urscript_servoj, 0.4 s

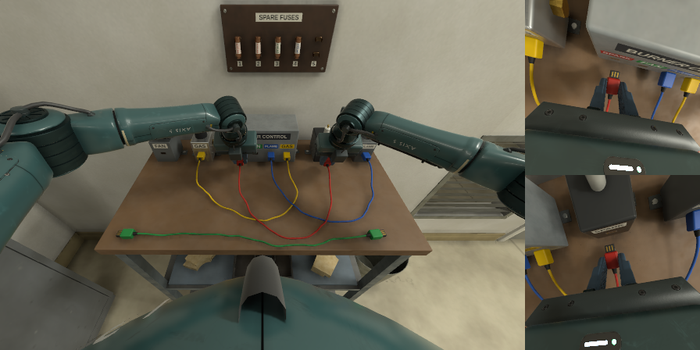R joints 74 40 -80 89 -119 76 -129, 583 -204 52, 36 -1 -93, -1 -100 0, 21. L joints 86 21 -97 80 -111 71 -115, 586 70 56, 36 -1 -93, 1 -100 1, 21. Torso joints 404. Base. Head 0 46. Camera 110 0 474, 70 0 -72, 0 -100 0
servoj([1.2892, 0.6928, -1.3933, 1.5472, -2.0727, 1.3203, -2.2532]) # right
rq_move(206) # right
servoj([1.5032, 0.3581, -1.6925, 1.3990, -1.9349, 1.2366, -2.0050]) # left
rq_move(206) # left
set_torso([0.404])
set_base([0.000, 0.000, 0.0000])
set_head([-0.0003, 0.7977])

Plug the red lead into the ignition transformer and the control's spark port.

servoj([1.2829, 0.6899, -1.3956, 1.5391, -2.0768, 1.3107, -2.2550]) # right
rq_move(255) # right
servoj([1.4956, 0.3555, -1.6957, 1.3887, -1.9376, 1.2250, -2.0178]) # left
rq_move(255) # left
set_base([0.000, 0.000, 0.0001])
